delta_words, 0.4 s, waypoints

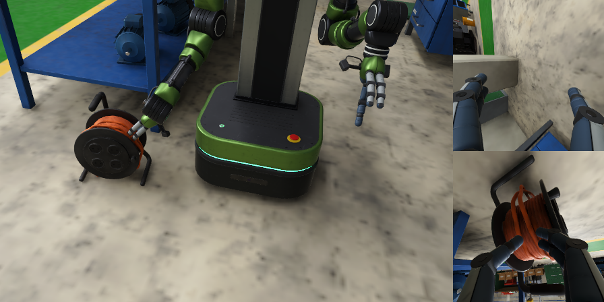R -269 810 1131, -58 78 26, -45 -4 -89, 22, tips 0 -17 146, 12 20 147, -12 23 148. L 384 476 805, -16 64 -75, 13 77 63, 126, tips 0 75 145, 12 -74 147, -12 -74 147. Camera 1042, 4 61 79, 100 -7 0

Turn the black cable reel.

R right 1 up 75 away 5 tipnear 4 ccw 8 tipright 13 close 5t500500500i500496500m500493499 L right 0
